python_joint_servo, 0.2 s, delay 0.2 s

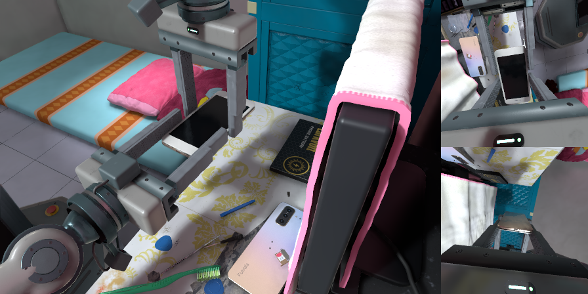R joints 65 26 -88 97 17 10 49, 611 167 150, 17 98 0, -98 17 1, 77. L joints 105 38 -106 100 101 -82 -40, 618 206 144, -1 0 -100, -98 17 1, 78. Torso joints 593. Camera 823 -152 460, -35 65 -68, 90 43 -5
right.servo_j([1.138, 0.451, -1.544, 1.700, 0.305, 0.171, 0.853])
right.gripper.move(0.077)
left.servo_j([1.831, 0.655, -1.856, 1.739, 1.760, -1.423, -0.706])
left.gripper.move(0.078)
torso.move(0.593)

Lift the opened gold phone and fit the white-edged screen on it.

right.servo_j([1.135, 0.449, -1.540, 1.699, 0.281, 0.170, 0.825])
right.gripper.move(0.102)
left.servo_j([1.831, 0.656, -1.855, 1.740, 1.761, -1.424, -0.706])
left.gripper.move(0.072)
